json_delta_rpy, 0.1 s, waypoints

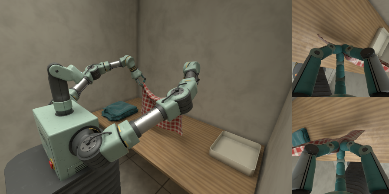R 692 -190 1207, 37 33 -87, -64 -59 -49, 1, tips 0 -12 145, 6 4 144, -5 4 143. L 692 194 1208, 43 -25 -87, 75 -43 50, 0, tips 0 10 145, 6 -1 144, -5 -3 144. Base. Camera -117 -600 1531, 68 64 -36, 69 -73 2

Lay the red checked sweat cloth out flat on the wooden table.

{"right": {"position": {"x": 45.6, "y": -7.6, "z": -20.8}, "rotation": {"roll": 4.0, "pitch": -4.7, "yaw": -0.7}, "grip": 0.00, "thumb": {"thumb_x": 0.0, "thumb_y": 7.8, "thumb_z": -4.0}, "index": {"index_x": -7.4, "index_y": -3.7, "index_z": -5.0}, "middle": {"middle_x": 6.1, "middle_y": -4.7, "middle_z": -4.2}}, "left": {"position": {"x": 55.8, "y": 3.6, "z": -21.8}, "rotation": {"roll": -3.0, "pitch": -5.2, "yaw": 0.1}, "grip": 0.01, "thumb": {"thumb_x": 0.0, "thumb_y": -10.3, "thumb_z": -5.5}, "index": {"index_x": -11.8, "index_y": 4.6, "index_z": -6.9}, "middle": {"middle_x": 12.0, "middle_y": 7.6, "middle_z": -7.4}}, "base": {"forward": -0.3, "left": -0.1, "turn_left": 0.0}}
